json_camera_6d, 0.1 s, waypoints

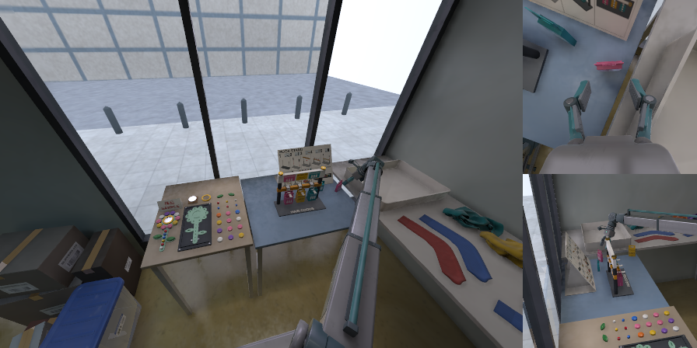R 587 51 1190, -28 48 83, 80 -36 48, 64. Base. Camera 823, 0 -80 -60
{"arm": {"position": [0.587, 0.051, 1.190], "rotation": [-0.531, -0.798, 0.284, 0.798, -0.359, 0.484], "gripper": 0.064}, "base": [0.000, 0.000, 0.000]}

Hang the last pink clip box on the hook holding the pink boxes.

{"arm": {"position": [0.579, 0.067, 1.216], "rotation": [-0.530, -0.799, 0.284, 0.800, -0.359, 0.480], "gripper": 0.064}, "base": [0.000, 0.000, 0.000]}
